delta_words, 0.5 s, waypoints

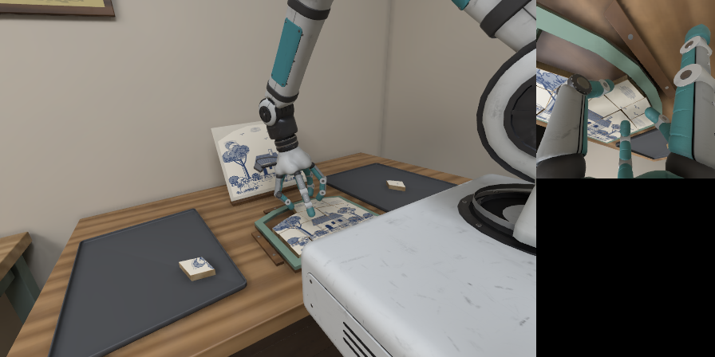R 74 295 633, 23 97 -3, 91 -20 36, 66, tips 0 -41 147, 108 -35 134, 24 33 146, -24 33 146, -105 -34 136. Base. Camera 341, -3 34 94, 100 9 0

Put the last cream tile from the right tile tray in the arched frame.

R right 73 up 26 away 28 ccw 4 tipleft 5 close 10t500506499i504499496m498496500r503496500l494498494 B500500500
